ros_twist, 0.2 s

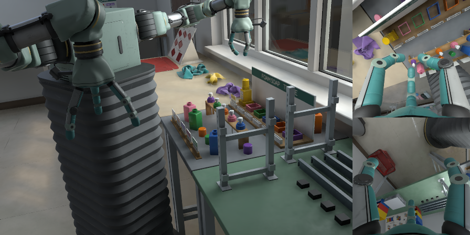R 437 -284 334, 0 0 -100, 0 100 0, 142, tips 0 -82 147, 71 41 147, -71 41 147. L 232 617 290, 0 0 -100, 86 -51 0, 32, tips 0 25 147, 21 -12 147, -21 -12 147. Base. Camera 1083 -688 620, -66 66 -37, 73 68 -9

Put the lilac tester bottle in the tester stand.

right_twist: {linear: {x: 0.000, y: 0.000, z: 0.000}, angular: {x: 0.00, y: 0.00, z: 0.00}}
right_gripper: {position: 0.142}
right_thumb: {thumb_x: 0.000, thumb_y: 0.000, thumb_z: 0.000}
right_index: {index_x: 0.000, index_y: 0.000, index_z: 0.000}
right_middle: {middle_x: 0.000, middle_y: 0.000, middle_z: 0.000}
left_twist: {linear: {x: 0.000, y: 0.000, z: 0.000}, angular: {x: 0.00, y: 0.00, z: 0.00}}
left_gripper: {position: 0.032}
left_thumb: {thumb_x: 0.000, thumb_y: 0.000, thumb_z: 0.000}
left_index: {index_x: 0.000, index_y: 0.000, index_z: 0.000}
left_middle: {middle_x: 0.000, middle_y: 0.000, middle_z: 0.000}
cmd_vel: {linear: {x: 0.082, y: 0.005}, angular: {z: -0.53}}
